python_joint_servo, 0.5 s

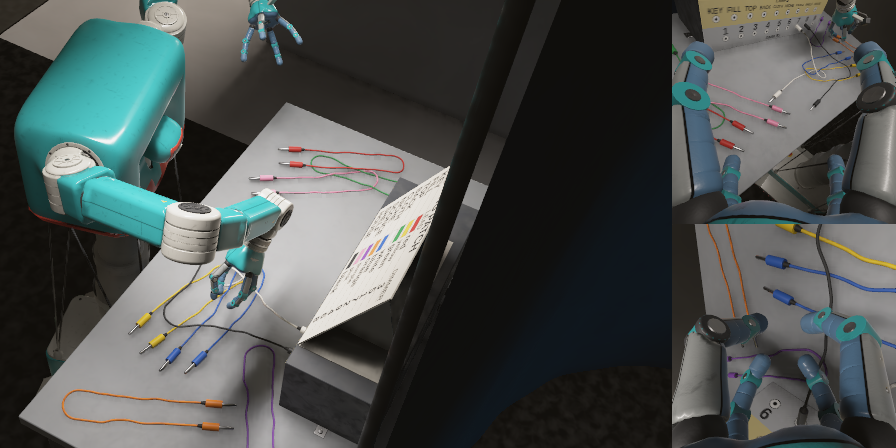R joints 103 50 -110 110 107 -96 38, 358 -291 129, -28 -55 -78, 75 39 -54, 41, tips 0 -27 123, 27 0 123, 0 27 123, -26 0 123. L joints 80 136 -92 133 -4 50 -118, 292 350 298, 42 -82 -39, -23 -51 83, 126, tips 0 73 123, 73 0 123, 0 -73 123, -73 0 123. Torso joints 464. Base. Camera 589 -1266 1513, -2 67 -74, 98 18 13
right.servo_j([1.804, 0.879, -1.916, 1.926, 1.859, -1.672, 0.657])
right.gripper.move(0.041)
right.move_thumb(0.000, -0.027, 0.123)
right.move_index(0.027, 0.000, 0.123)
right.move_middle(0.000, 0.027, 0.123)
right.move_ring(-0.026, 0.000, 0.123)
left.servo_j([1.392, 2.375, -1.606, 2.316, -0.061, 0.870, -2.064])
left.gripper.move(0.126)
left.move_thumb(0.000, 0.073, 0.123)
left.move_index(0.073, 0.000, 0.123)
left.move_middle(0.000, -0.073, 0.123)
left.move_ring(-0.073, 0.000, 0.123)
torso.move(0.464)
base.move(0.000, 0.000, 0.000)

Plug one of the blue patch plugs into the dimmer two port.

right.servo_j([1.727, 0.818, -2.037, 1.845, 1.769, -1.644, 0.880])
right.move_middle(0.000, 0.028, 0.123)
left.servo_j([1.392, 2.375, -1.609, 2.316, -0.061, 0.869, -2.069])
